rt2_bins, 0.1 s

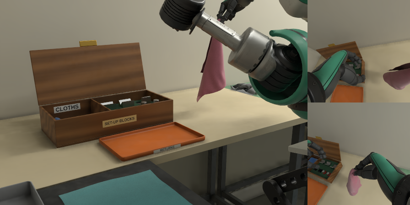R 553 -25 368, -3 58 -81, 100 3 -1, 0, tips 15 41 126, 24 49 126, 8 51 126, -10 43 56, -22 42 51. L 549 158 356, 5 -23 -97, -92 -40 5, 40, tips 15 -19 124, 23 -75 126, 6 -74 125, -10 -40 66, -21 -39 60. Base. Camera -514 946 434, 82 -50 -27, -52 -85 -1

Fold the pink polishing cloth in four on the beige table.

0 128 128 130 121 128 128 255 128 128 128 128 128 128 128 128 128 128 128 128 128 128 128 128 130 120 121 125 122 147 128 128 128 128 128 128 128 128 128 128 128 128 128 128 128 128 128 128
